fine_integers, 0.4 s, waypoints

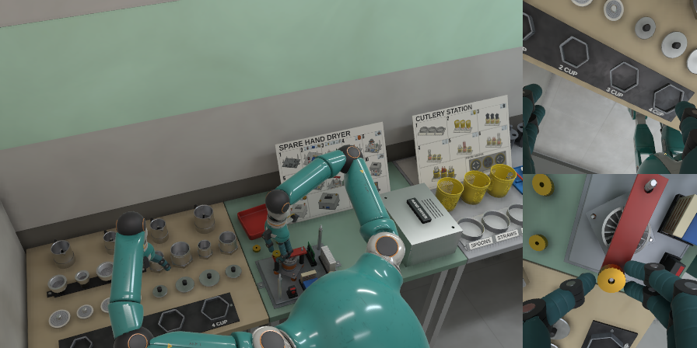R 372 -77 976, 1 0 -100, -100 0 -1, 27, tips 0 -23 146, 12 22 147, -12 22 147. L 484 328 1086, 0 0 -100, 0 -100 0, 126, tips 0 75 145, 12 -74 147, -12 -74 147. Base. Camera -430 704 2346, 55 -49 -68, -67 -74 -1
37174,-7679,97620,-22113,22218,-124,2748,0,-2275,14552,1152,2207,14675,-1151,2159,14670,48446,32769,108562,31410,9,9,12610,0,7514,14545,1151,-7404,14655,-1151,-7405,14655,0,0,0

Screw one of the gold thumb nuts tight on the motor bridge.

37128,-7476,97618,-29261,11354,-64,2772,0,-2286,14549,1151,2253,14715,-1151,2116,14676,48435,32777,108522,31413,6,1,12610,0,7514,14545,1152,-7404,14655,-1151,-7405,14655,-26,-12,0
